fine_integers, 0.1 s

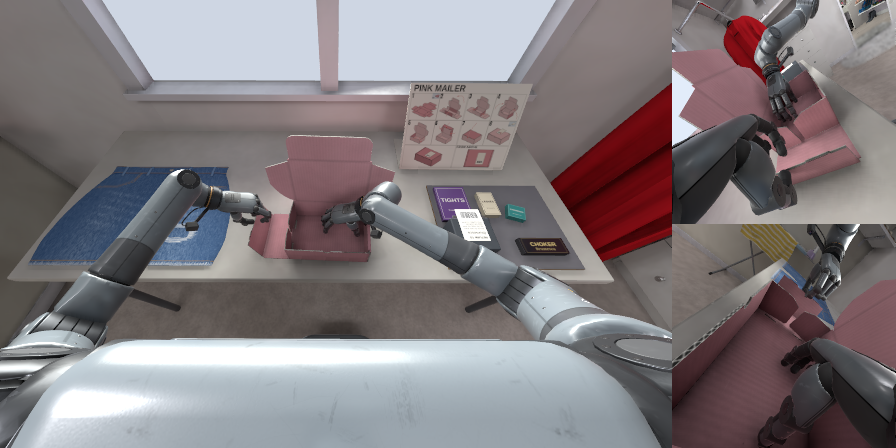R 493 -17 17, 5 1 -100, 21 98 2, 88, tips 17 -6 124, 28 99 125, 6 99 125, -17 99 121. L 495 243 70, 4 -21 -98, -21 95 -21, 10, tips 17 -27 106, 25 -63 107, 6 -44 69, -13 -41 61. Base. Camera 115 0 668, 53 0 -85, 0 -100 0
49274,-1737,1749,3215,30791,276,8841,1659,-635,12356,2832,9859,12484,560,9852,12467,-1729,9924,12110,49509,24330,6978,-3374,30853,-3326,979,1749,-2737,10642,2545,-6289,10730,560,-4443,6862,-1331,-4120,6127,0,0,0

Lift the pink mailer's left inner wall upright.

49148,-1955,244,3234,30954,74,7307,1757,352,12524,2876,9867,12485,560,10048,12618,-1768,9951,12104,49711,24234,6765,-3390,30881,-3336,284,1849,-3294,10543,2545,-5884,10630,560,-4439,6807,-1330,-4107,6021,0,0,0
